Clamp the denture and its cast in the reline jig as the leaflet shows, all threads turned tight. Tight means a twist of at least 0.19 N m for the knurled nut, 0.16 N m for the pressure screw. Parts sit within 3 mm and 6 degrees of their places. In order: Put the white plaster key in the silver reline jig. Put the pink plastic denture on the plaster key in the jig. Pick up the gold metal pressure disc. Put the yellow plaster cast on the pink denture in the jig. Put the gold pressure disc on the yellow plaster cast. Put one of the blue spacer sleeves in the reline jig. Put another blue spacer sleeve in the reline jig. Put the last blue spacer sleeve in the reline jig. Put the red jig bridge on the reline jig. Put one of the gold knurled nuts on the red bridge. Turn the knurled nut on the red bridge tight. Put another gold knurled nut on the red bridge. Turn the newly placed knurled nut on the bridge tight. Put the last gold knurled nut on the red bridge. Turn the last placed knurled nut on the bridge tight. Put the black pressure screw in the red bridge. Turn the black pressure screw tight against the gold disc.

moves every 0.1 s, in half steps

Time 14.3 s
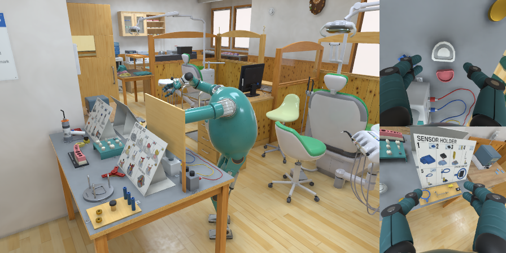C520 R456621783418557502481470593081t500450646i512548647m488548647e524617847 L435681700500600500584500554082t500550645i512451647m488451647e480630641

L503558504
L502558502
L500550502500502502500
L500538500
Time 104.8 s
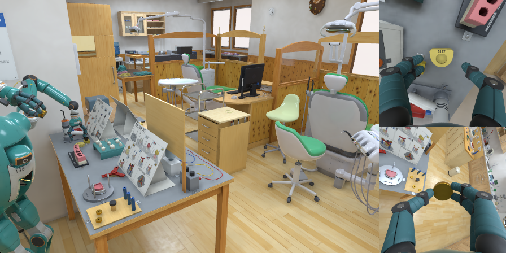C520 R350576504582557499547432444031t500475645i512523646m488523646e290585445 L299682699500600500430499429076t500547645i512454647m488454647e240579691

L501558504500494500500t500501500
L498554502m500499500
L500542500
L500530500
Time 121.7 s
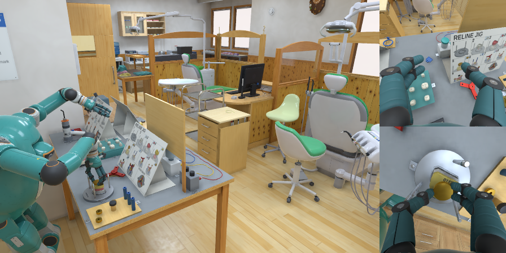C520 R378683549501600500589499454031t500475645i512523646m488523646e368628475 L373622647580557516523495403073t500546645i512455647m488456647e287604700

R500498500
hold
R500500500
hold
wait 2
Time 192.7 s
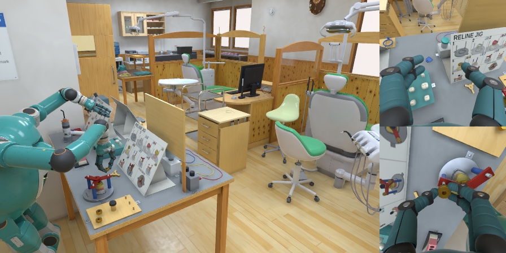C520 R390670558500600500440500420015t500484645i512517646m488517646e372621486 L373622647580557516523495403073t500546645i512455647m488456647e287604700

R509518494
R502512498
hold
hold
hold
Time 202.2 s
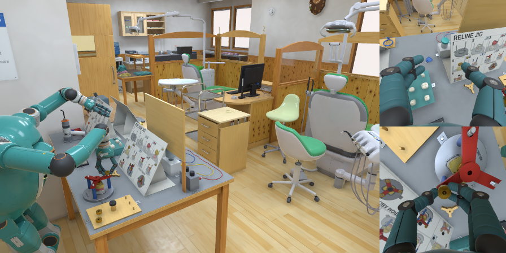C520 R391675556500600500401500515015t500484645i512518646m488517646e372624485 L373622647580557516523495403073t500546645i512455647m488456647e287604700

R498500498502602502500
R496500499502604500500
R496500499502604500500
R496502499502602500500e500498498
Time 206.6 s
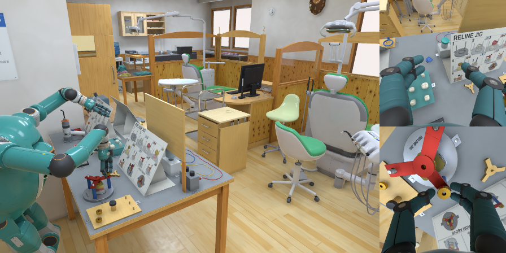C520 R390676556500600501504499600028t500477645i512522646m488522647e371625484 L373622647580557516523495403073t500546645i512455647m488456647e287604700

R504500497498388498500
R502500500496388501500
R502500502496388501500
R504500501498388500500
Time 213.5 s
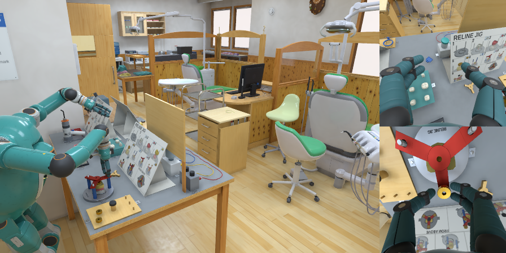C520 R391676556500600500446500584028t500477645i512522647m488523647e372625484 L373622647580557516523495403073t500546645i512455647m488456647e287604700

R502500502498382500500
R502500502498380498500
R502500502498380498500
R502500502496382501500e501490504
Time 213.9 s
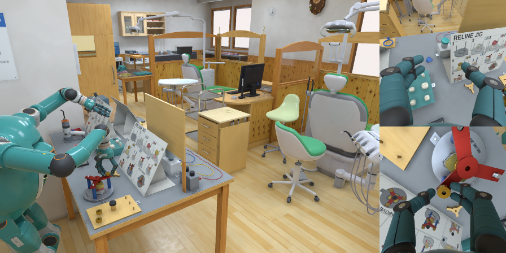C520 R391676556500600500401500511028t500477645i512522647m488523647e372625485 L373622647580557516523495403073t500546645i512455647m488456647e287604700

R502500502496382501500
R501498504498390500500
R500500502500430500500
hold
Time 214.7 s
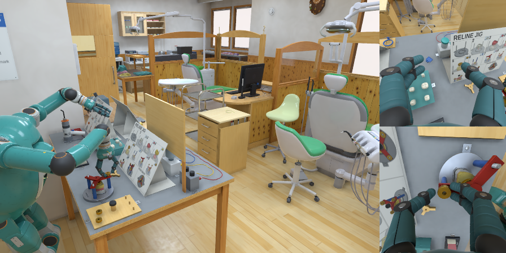C520 R391676557500600500420500440027t500477645i512522647m488522647e372624486 L373622647580557516523495403073t500546645i512455647m488456647e287604700

R500500500500506500500t500503499i500497499m500497499
R500500500500512500500t500507498i500494498m500494498
R500500500500522500500t500510496i500492497m500491497
R500500500502554500500m500491497
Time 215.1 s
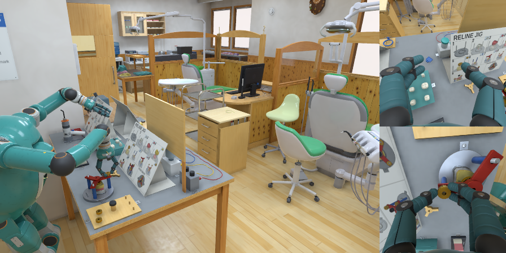C520 R391676557500600500412499453018t500482644i512517646m488518646e372624486 L373622647580557516523495403073t500546645i512455647m488456647e287604700

R500500498502588500500t500511496i500491498m500490497
R500498498502604500500m500490497
R500500498502608500500t500509497i500493498m500491497e499496496
R498500498502608500500t500507498i500495498m500493498
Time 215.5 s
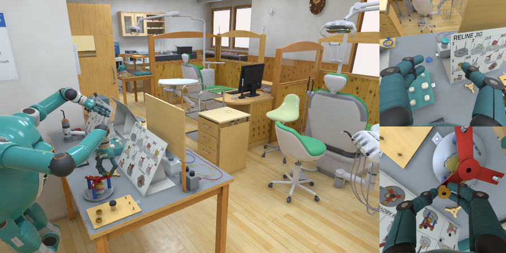C520 R391676556500600500401500517017t500483645i512517646m488518646e372625485 L373622647580557516523495403073t500546645i512455647m488456647e287604700

R498500498502608500500t500508497i500494498m500492498
R498500498502608500500t500507497i500495498m500493498
R498500500502608500500t500509497i500494498m500492498
R498500500502608500500t500510496i500493498m500491497
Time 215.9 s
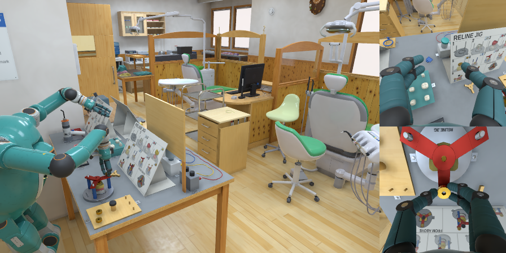C520 R391676556500600500453500588018t500482645i512517646m488518647e371625485 L373622647580557516523495403073t500546645i512455647m488456647e287604700

R498500500502608500500t500509497i500494498m500492497e500496500
R498500500502608500500t500508497i500495498
R498500502502608500500t500509497i500494498
R498500502502608500500t500508497i500495498
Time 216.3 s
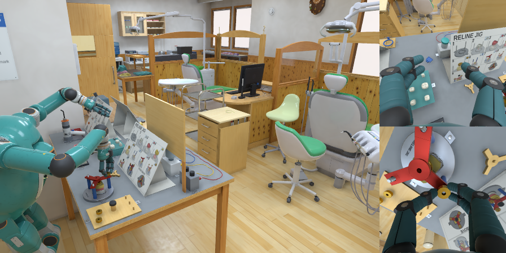C520 R390676556500600500521500598018t500482645i512517646m488518646e372625485 L373622647580557516524495403073t500546645i512455647m488456647e287604700

R498500502502608502500m500493498
R498500502504608499500t500509496i500494498m500492497e500500500
R499500504502608500500t500508498i500495499m500493498
R501500504502608500500t500509497i500494498m500492497
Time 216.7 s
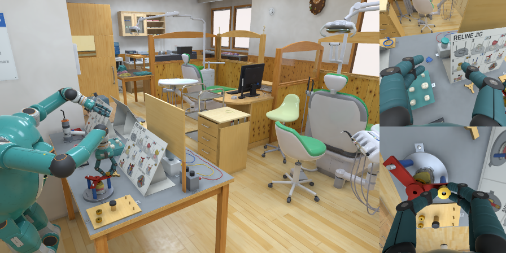C520 R390676557500600500590500544018t500482645i512517646m488518646e372626485 L373622647580557516524495403073t500546645i512455647m488456647e287604700

R501500504502608500500t500510496i500493498m500491497
R501500504504608499500t500511496i500492498m500490497e500500502
R500500502504608499500t500512496
R502500502502608500500t500511496
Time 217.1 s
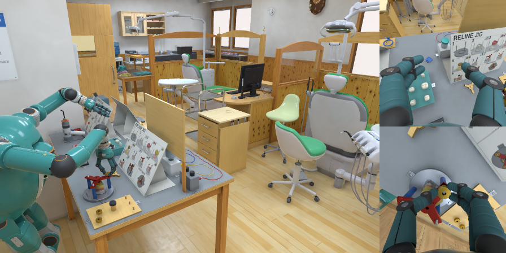C520 R390676557500600500594500466017t500483645i512517646m488518647e372627486 L373622647580557516523495403073t500546645i512455647m488456647e287604700

R502500502502608500500
R502500502502608500500t500509496
R502500502502608500500t500511496i500492497m500489496e502498502
R504500499502608500500t500509497i500493498m500490497
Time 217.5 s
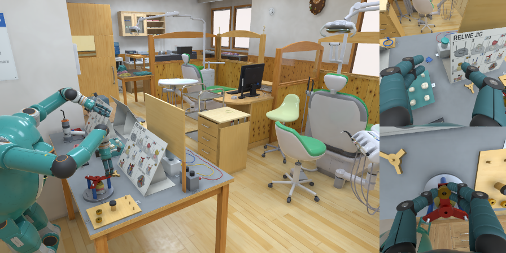C520 R391676558500600500540500408017t500483645i512517646m488518647e372627486 L373622647580557516523495403073t500546645i512455647m488456647e287604700

R502500500502602500500t500507498i500494498m500491497
R502500500502564500500t500509497i500493498m500490497
Rt500508497i500494498m500491497
R500500502500504500500t500509497i500493498
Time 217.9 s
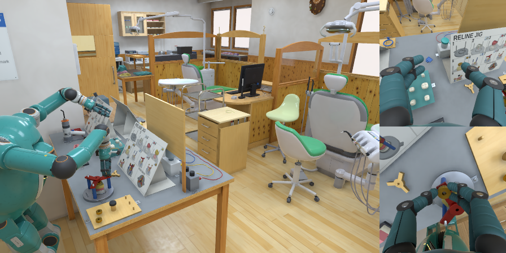C520 R391676557500600500503500400017t500483645i512517647m488518647e372628486 L373622647580557516523495403073t500546645i512455647m488456647e287604700

Rt500507497i500495498m500492497
hold
Rt500506498m500493498
R500500500500498500500t500502500i500498500m500498500
R500500500500488500500t500499500i500501500m500501500
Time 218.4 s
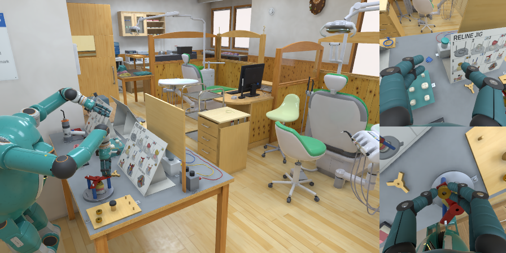C520 R391676557500600500504500400019t500482645i512518647m488519647e372628487 L373622647580557516524495403073t500546645i512455647m488456647e287604700

R498500502500448500500t500498500i500502500m500502500
R498502500498408500500t500497500i500503500m500503500
R498502500498390500500t500496500i500503500m500503500
R498500498498384500500t500497500
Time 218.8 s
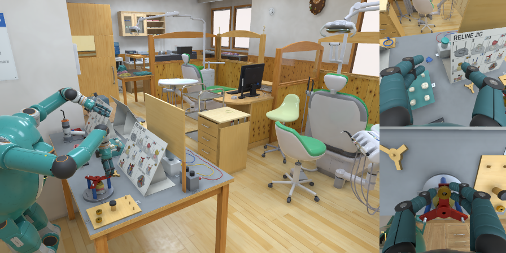C520 R391676558500600500566500425025t500479645i512521647m488522647e372628486 L373622647580557516524495403073t500546645i512455647m488456647e287604700

R498500498498384500500i500502500e499490496
R498500498498384500500t500499500
R498500498498384500500m500499500
R497500496498384500500
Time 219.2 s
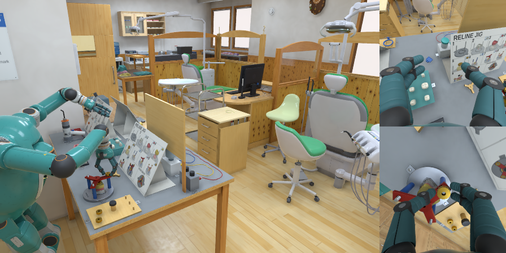C520 R390676557500600500600500501027t500478645i512522647m488523647e372627486 L373622647580557516523495403073t500546645i512455647m488456647e287604700

R499500496498384500500t500499501
R500500498498384500500
R500500498498384498500
R501500496498384498500
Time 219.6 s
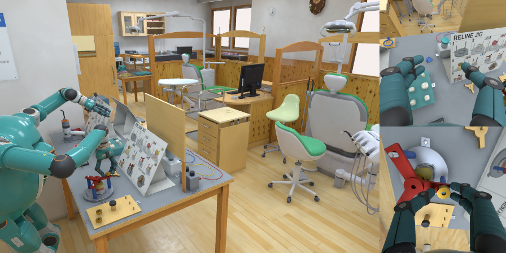C520 R390676557500600500564499577028t500477646i512522647m488522647e372626485 L373622647580557516523495403073t500546645i512455647m488456647e287604700

R501500496498384500500e499490496
R502500498496384501500
R504498497498384500500
R504500499498384500500
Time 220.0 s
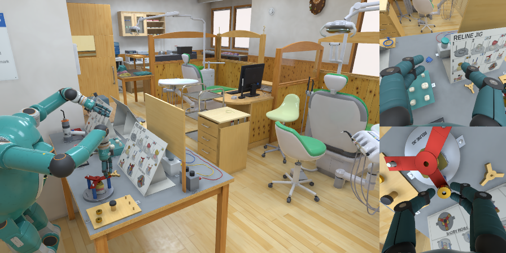C520 R391676556500600500482499598028t500477646i512522647m488522647e372625484 L373622647580557516523495403073t500546645i512455647m488456647e287604700

R504500499498384500500
R502500500498382498500
R502500502498384498500
R502500502498384500500
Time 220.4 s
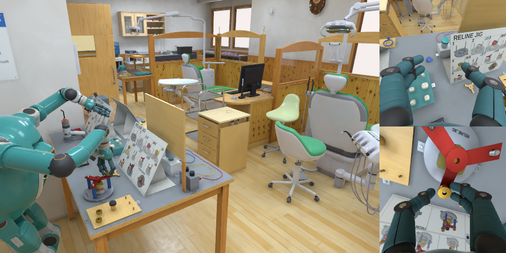C520 R391676556500600500419500559028t500477646i512522647m488522647e372625484 L373622647580557516523495403073t500546645i512455647m488456647e287604700

R502500502496384501500
R502500502498384498500e501492504
R503500504498384500500
R503500504498384500500
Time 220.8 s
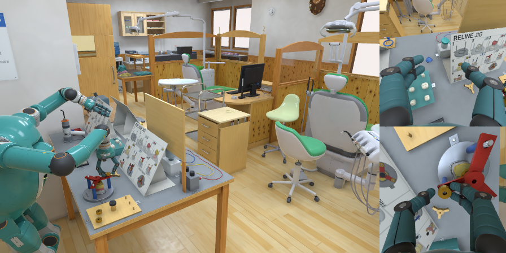C520 R392676557500600500403500477028t500477646i512522647m488522647e372624485 L373622647580557516523495403073t500546645i512455647m488456647e287604700

R501502504498384500500
R498500502498392498500
R498498502498432498500
R500500500500474500500
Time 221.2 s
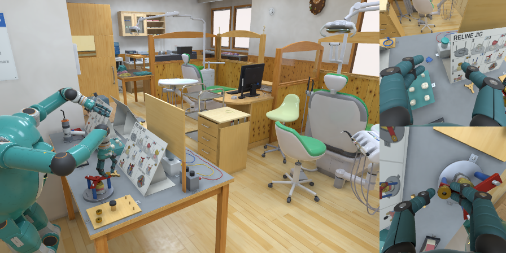C520 R392676557500600499444500417028t500477646i512522647m488522647e372624486 L373622647580557516523495403073t500546645i512455647m488456647e287604700

hold
hold
R500500500500504500500t500506500i500495500m500495500
R500500500500506500500i500494500m500494500
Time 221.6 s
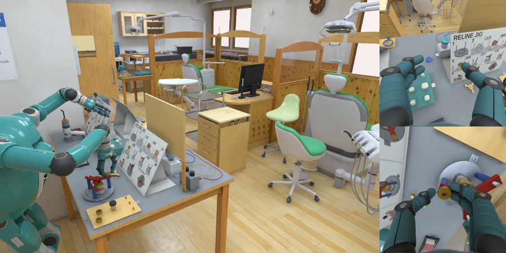C520 R392676557500600500443500418024t500479646i512520647m488521647e372624486 L373622647580557516523495403073t500546645i512455647m488456647e287604700

R500500500500510500500t500507500m500494500
R500500500500522500500t500506499i500494499m500499499
R500500500502554500500t500503499i500498499m500497499
R500500498502584500500t500511495i500492497m500489496e500496498
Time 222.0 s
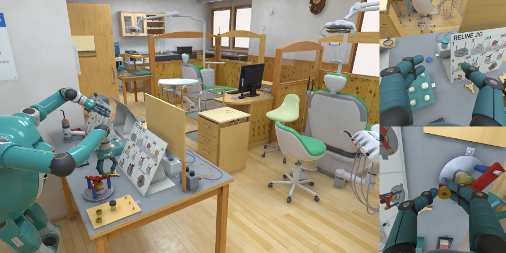C520 R392676557500600500422500438019t500482646i512517647m488520647e372625486 L373622647580557516523495403073t500546645i512455647m488456647e287604700

R500500498502598500500t500518492i500487495m500483494
R500498498502600500500t500519492i500486495m500483494
R500498498502602500500t500518492
R500498498502602500500t500520490i500486494m500482493
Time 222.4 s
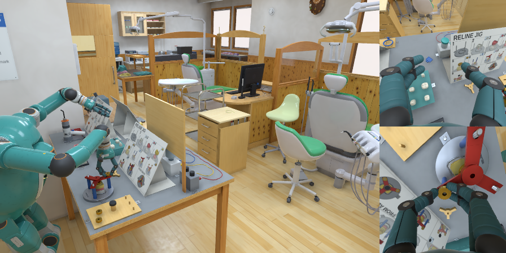C520 R391676556500600500400500508016t500484645i512515646m488519647e372625485 L373622647580557516523495403073t500546645i512455647m488456647e287604700

R498498500502602500500t500517492i500488495m500483494e500496498
R498498500502602500500t500520491i500486495m500481493
R498498500502602500500t500522489i500484494m500480492
R498498502502602500500t500524488i500482493m500478491
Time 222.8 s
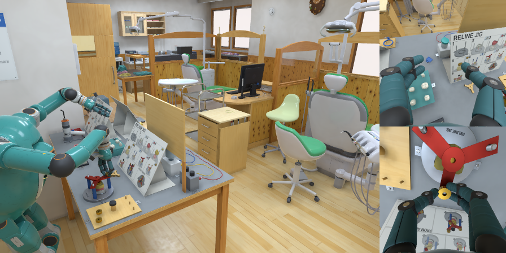C520 R391676556500600500434500575015t500484645i512515646m488519647e372625484 L373622647580557516523495403073t500546645i512455647m488456647e287604700

R498498502502602500500
R498498502504602499500i500483493e500496498
R500498502502602500500
R501498504502602500500
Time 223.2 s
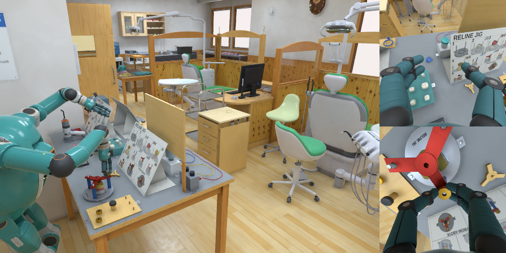C520 R390677556499600500503500600015t500484645i512514646m488518647e371625484 L373622647580557516524495403073t500546645i512455647m488456647e287604700

R503498504502602500500
R503498504502598500500
R502498502502580498500
R504496501502560498500
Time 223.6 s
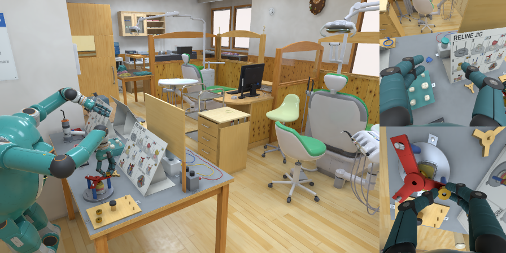C520 R390677557500600500559500581014t500484645i512513646m488518647e372626485 L373622647580557516524495403073t500546645i512455647m488456647e287604700

R504496501502550500500
R504498499500548500500e500494502
R504496499500548500500
R504496499500550500500
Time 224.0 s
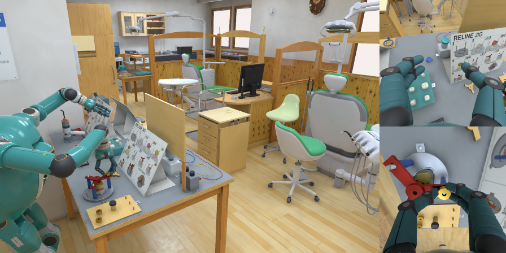C520 R390677557499600500586501551014t500484645i512513646m488518647e372626485 L373622647580557516524495403073t500546645i512455647m488456647e287604700

R504498499502550498500
R504496499502548498500
R504496499500548500500
R504496499500548500500
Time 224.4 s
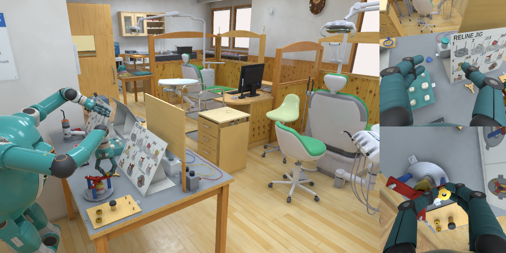C520 R390677558500600500598500521014t500484645i512512646m488518647e372627486 L373622647580557516524495403073t500546645i512455647m488456647e287604700

R504496497500548498500i500487494m500477490
R502496498502548498500
R502496498502548500500
R502496498500548500500e500492500
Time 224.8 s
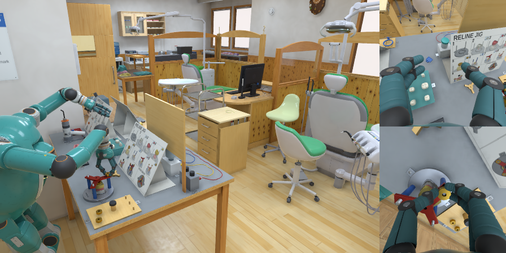C520 R390677558500600501598500481013t500485645i512512645m488519647e372628486 L373622647580557516523495403073t500546645i512455647m488456647e287604700

R502496498500548500500
R502496498500548500500
R501496496500548500500
R501496496500548500500
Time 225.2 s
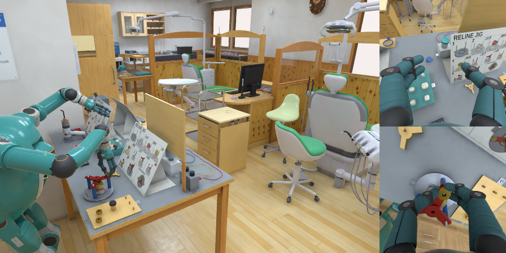C520 R391677558500600500585500447013t500485645i512512645m488519647e372627486 L373622647580557516524495403073t500546645i512455647m488456647e287604700

R502496498500548500500
R500496498500548500500
R500496498500550500500
R500496498500548500500
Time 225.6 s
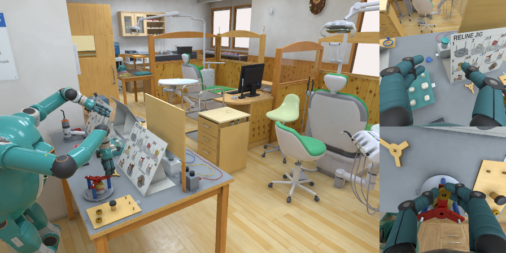C520 R391677558500600500560500420013t500485645i512511645m488519647e372628487 L373622647580557516523495403073t500546645i512455647m488456647e287604700

R500496498500548500500
R500496498500548500500e502494498
R500496498502548500500
R498496498502548500500t500524488i500489495
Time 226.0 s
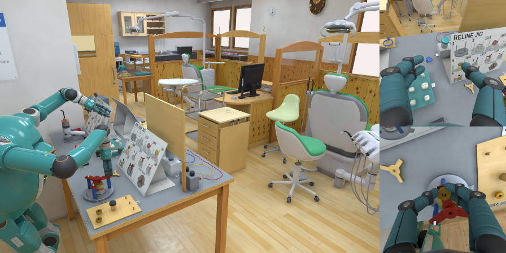C520 R391677558500600500533500406013t500485645i512511645m488519647e372628486 L373622647580557516524495403073t500546645i512455647m488456647e287604700

R498496498500548500500
R498496498500544500500
R498496498500528500500
hold
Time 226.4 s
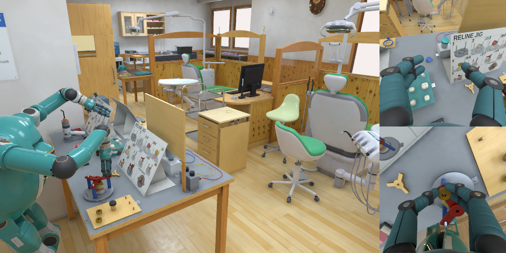C520 R392677557500600500503500400013t500485645i512511645m488519647e372628486 L373622647580557516524495403073t500546645i512455647m488456647e287604700

hold
R496496501500498500500t500518492i500492497m500482493
R496496501500488500500t500506498i500497499m500493498
R496496501498454500500t500499500i500501500m500501500
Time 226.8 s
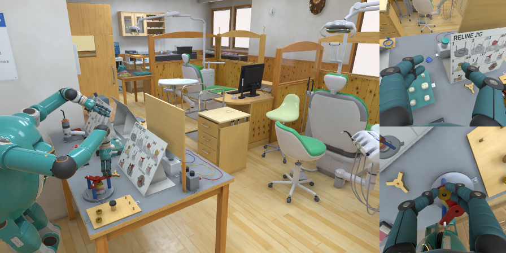C520 R392677558500600500505500400014t500484645i512512646m488519647e372628486 L373622647580557516524495403073t500546645i512455647m488456647e287604700

R494496501498418500500t500498500i500502500m500502500
R494498501498400500500t500497500i500503500m500503500
R496498501498394500500t500497499i500503499m500504499
R498498500498396500500t500495499i500506499m500504499
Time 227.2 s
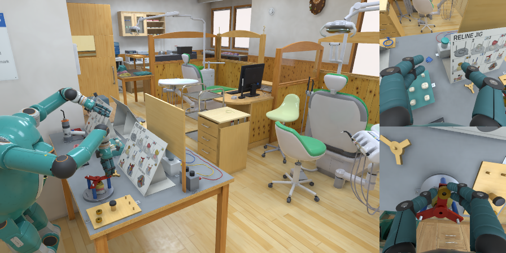C520 R391676558500600500574500432022t500480645i512517646m488523647e372628487 L373622647580557516523495403073t500546645i512455647m488456647e287604700

R498500498498398500500t500496500i500507500e500490498
R498500498498398500500m500499500
R498498498498398500500i500503501
R498500498498398500500t500499500
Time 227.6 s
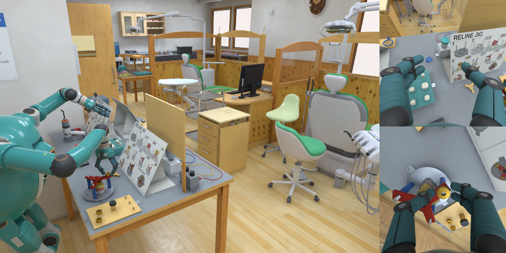C520 R390676558500600500600500502029t500477645i512523646m488523647e372626486 L373622647580557516523495403073t500546645i512455647m488456647e287604700

R497500496498406500500
R500500498500442500500
R500498500500478500500
hold
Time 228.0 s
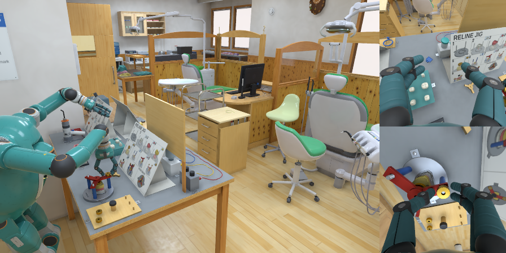C520 R390676557500600500593500537029t500476645i512523646m488523647e372626485 L373622647580557516523495403073t500546645i512455647m488456647e287604700

hold
R500500500500502500500t500504500i500496500m500496500
R500500500500506500500t500510500i500489500m500489500
R500500500500512500500t500506499i500496499m500495499
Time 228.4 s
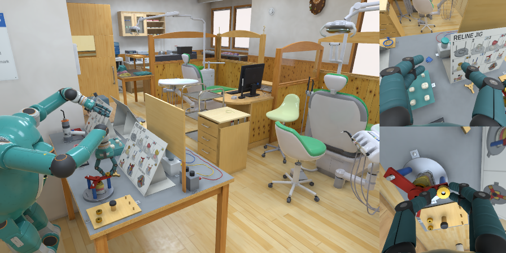C520 R390676557500600500594500534020t500481646i512518647m488518647e372626486 L373622647580557516523495403073t500546645i512455647m488456647e287604700

R500500500500518500500t500499500i500498500m500498500
R500500502500536500500t500504499i500498500m500496499
R500500502502552500500t500514495i500490497m500488496
R500500502502560500500t500523490i500483493m500482493
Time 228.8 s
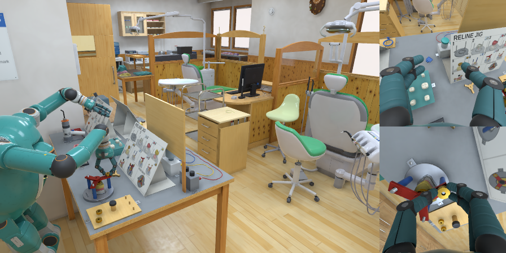C520 R390676558500600500600500505016t500483645i512515646m488518647e372627486 L373622647580557516524495403073t500546645i512455647m488456647e287604700

R500500500502560500500t500525488i500482492m500478491e500496500
R502500500500560500500t500521490i500485494m500479492
R502500500500562500500t500517493i500490496m500482493
R502500500502562500500t500519491i500490496m500480492
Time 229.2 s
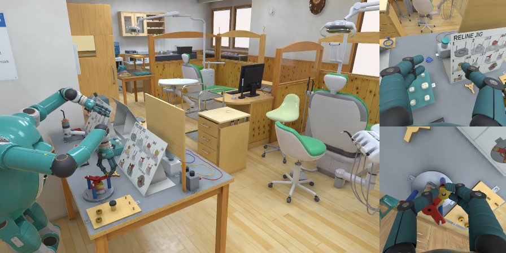C520 R391676558500600500594500466013t500484645i512512645m488518647e372627486 L373622647580557516524495403073t500546645i512455647m488456647e287604700

R500500500502560500500t500518492i500491497
R500500500500560500500t500515493i500493497m500482493
R500500500500560500500t500517493i500491497m500481493
R500500500502562500500t500519492i500489496m500479492e500498498
